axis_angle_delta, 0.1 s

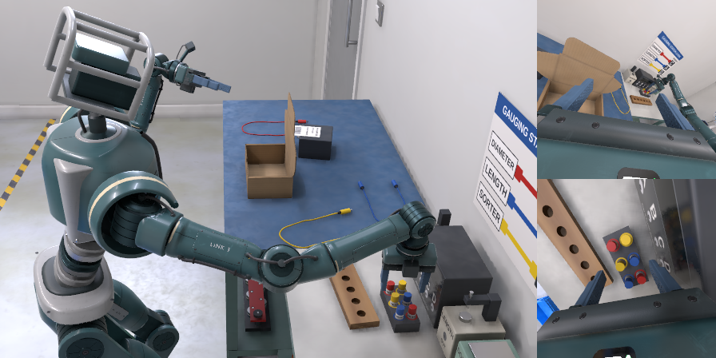R 600 -426 89, 9 13 -99, 88 -48 2, 76. L 426 287 325, 71 -68 -19, -57 -71 42, 110. Base. Camera -139 -1263 1003, 36 78 -51, 91 -41 2

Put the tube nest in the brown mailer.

right position: 0.3 0.4 -0.1; rotation: -0.10 0.20 0.97 8.7
left position: 0.0 0.0 0.0
base: 0.0 0.0 0.0
